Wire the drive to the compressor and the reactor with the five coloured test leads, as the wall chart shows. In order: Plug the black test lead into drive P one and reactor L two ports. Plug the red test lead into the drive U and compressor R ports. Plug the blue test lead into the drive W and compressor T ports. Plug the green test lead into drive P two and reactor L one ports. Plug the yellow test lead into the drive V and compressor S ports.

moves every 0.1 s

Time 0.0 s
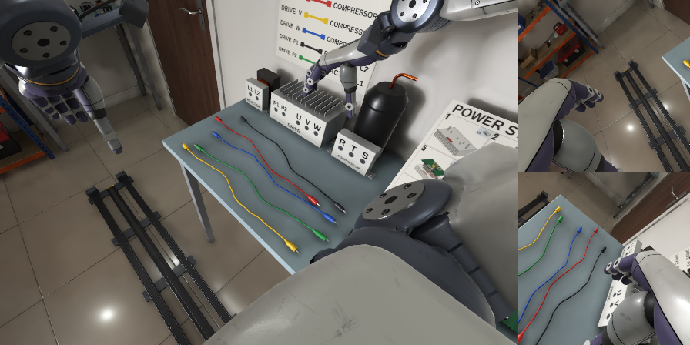C549 R538575363500600500431500572096t515488623i521606624m504606625r487607622l472604602e598494285 L436564327500600500569500428096t515512623i521394624m504394625r487393622l472396602e396528248 E456549

hold
R500498500 L500498500
R500492500e500492500 L500492500e500492500
R500484500e500484500 L500484500e500484500
R500477500e500477500 L500476500e500477500
R500472499e500476498 L500472500e501475500
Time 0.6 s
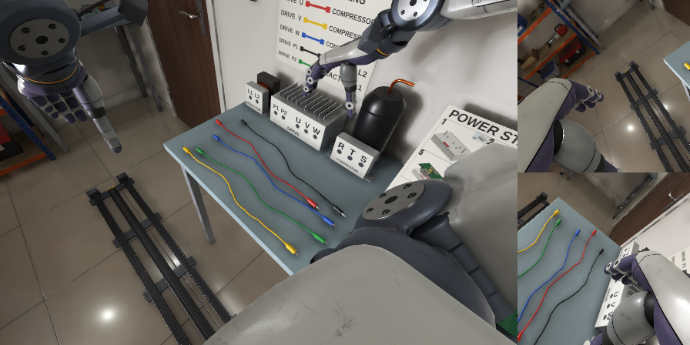C549 R538574363500600500431500572096t515488623i521606624m504606625r487607622l472604602e598494285 L436563327500600500569500428096t515512623i521394624m504394625r487393622l472396602e396528248 E456549

R500471500e500476498 L500472500e501474500
R500475500e500477499 L500475500e500476500
R500479500e500478501 L500478500e500478500
R500479500e500477501 L500479500e500478500
R500478500e500477501 L500478500e500477500
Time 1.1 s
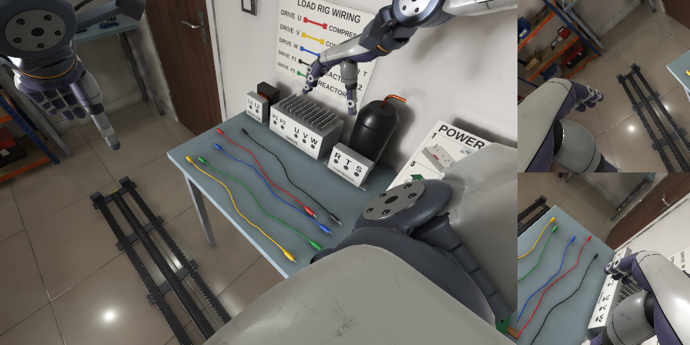C549 R538573363500600500431500572096t515488623i521606624m504606625r487607622l472604602e598492284 L436562327500600500569500428096t515512623i521394624m504394625r487393622l472396602e396526248 E456549

R500477500e500477500 L500477500e500477500
R500477500e500477500 L500477500e500477500
R500478500e500477500 L500478500e500478500
R500483500e500478502 L500483500e499480500
R500490500e500484503 L500490500e499486500
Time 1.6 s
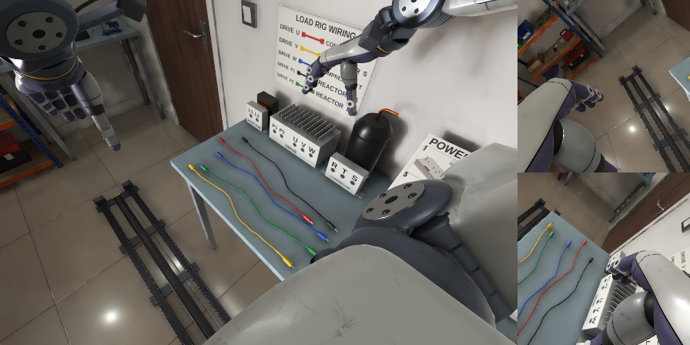C549 R538573363500600500431500572096t515488623i521606624m504606625r487607622l472604602e598494285 L436563327500600500569500428096t515512623i521394624m504394625r487393622l472396602e396528248 E456549

hold
hold
hold
hold
hold
hold
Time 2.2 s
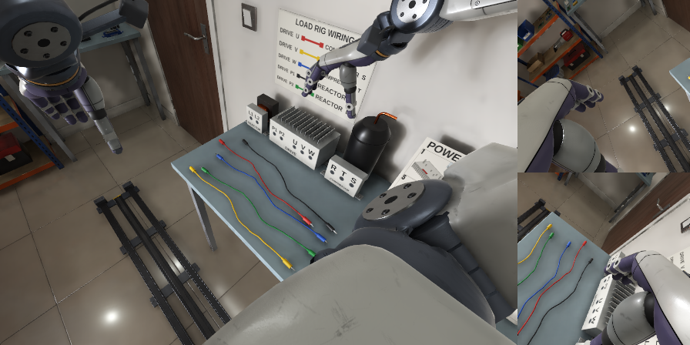C549 R538575363500600500431500572096t515488623i521606624m504606625r487607622l472604602e598494285 L436564327500600500569500428096t515512623i521394624m504394625r487393622l472396602e396528248 E456549

B502500496
B504500490
B507500483
B510500476
B514500469
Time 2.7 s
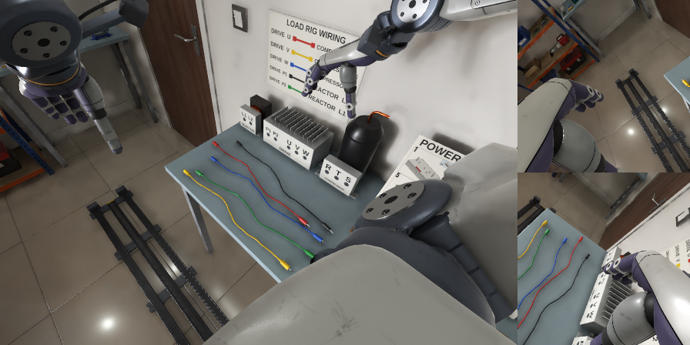C549 R538575363500600500431500572096t515488623i521606624m504606625r487607622l472604602e598494285 L436564327500600500569500428096t515512623i521394624m504394625r487393622l472396602e396528250 E456549

B517501463
B520502457
B524502450
B527503445
B530505439
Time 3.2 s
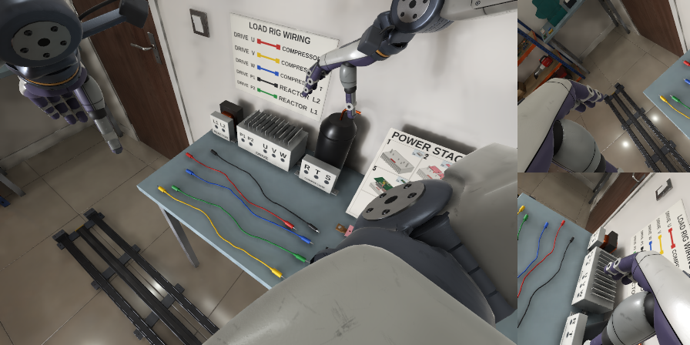C549 R538575363500600500431500572096t515488623i521606624m504606625r487607622l472604602e598494285 L436564327500600500569500428096t515512623i521394624m504394625r487393622l472396602e396528249 E456549

B533507434
B536509430
B539511426
B540515423
B542518419
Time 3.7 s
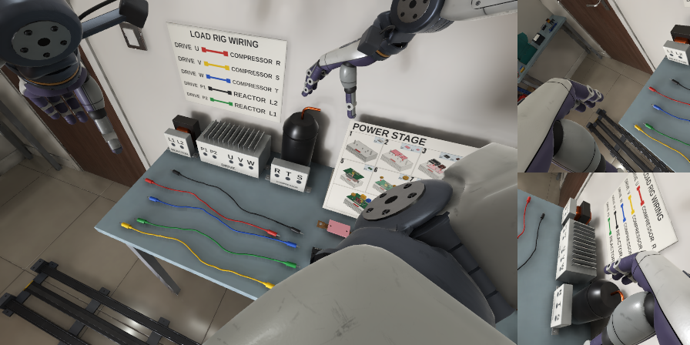C549 R538575363500600500431500572096t515488623i521606624m504606625r487607622l472604602e598494285 L436564327500600500569500428096t515512623i521394624m504394625r487393622l472396602e396528248 E456549

B543521417
B544525414
B543529413
B542532412
B540534412
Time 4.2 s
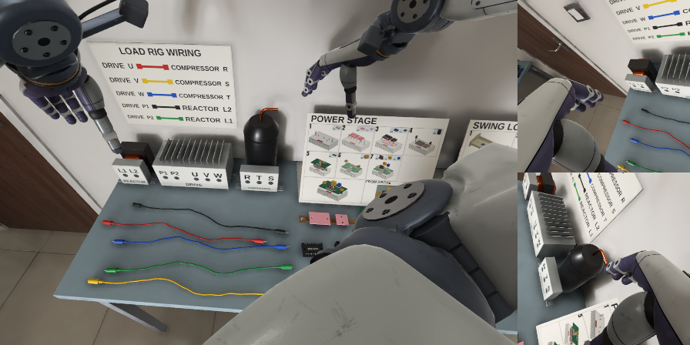C549 R538575363500600500431500572096t515488623i521606624m504606625r487607622l472604602e598494282 L436564327500600500569500428096t515512623i521394624m504394625r487393622l472396602e394528252 E456549

B538536413
B534538413
B531540414
B527540416
B524539419
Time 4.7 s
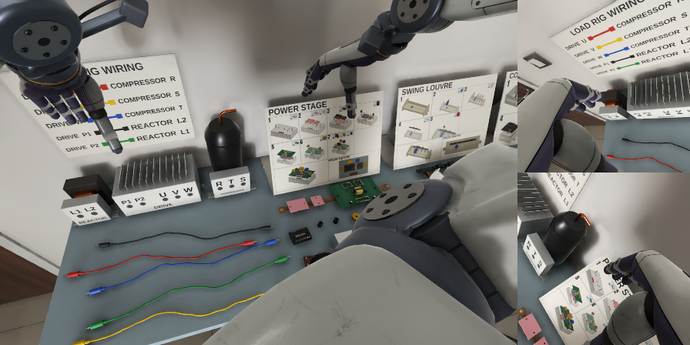C549 R538575363500600500431500572096t515488623i521606624m504606625r487607622l472604602e598494285 L436564327500600500569500428096t515512623i521394624m504394625r487393622l472396602e396528248 E456549

B520538421
B516537425
B514535429
B511532434
B507530438
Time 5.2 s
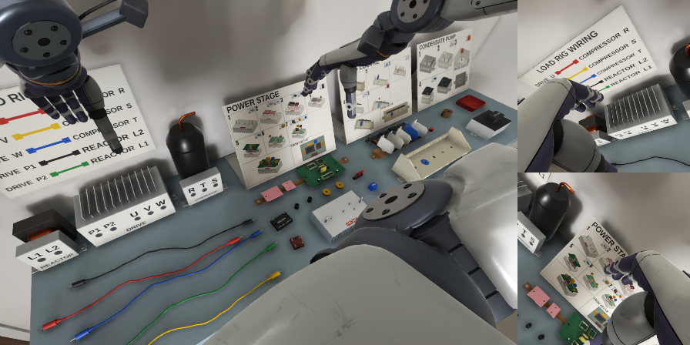C549 R538575363500600500431500572096t515488623i521606624m504606625r487607622l472604602e598494282 L436564327500600500569500428096t515512623i521394624m504394625r487393622l472396602e396528250 E456549

B505527443
B504524448
B503521454
B502518461
B501514468
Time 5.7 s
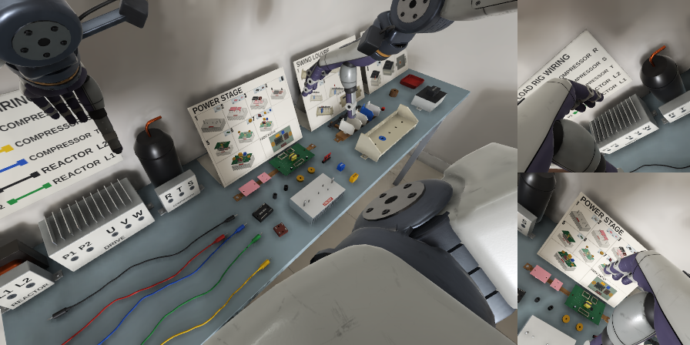C549 R538575363500600500431500572096t515488623i521606624m504606625r487607622l472604602e598494285 L436564327500600500569500428096t515512623i521394624m504394625r487393622l472396602e396528248 E456549

B500511474
B500508481
B500505488
hold
hold
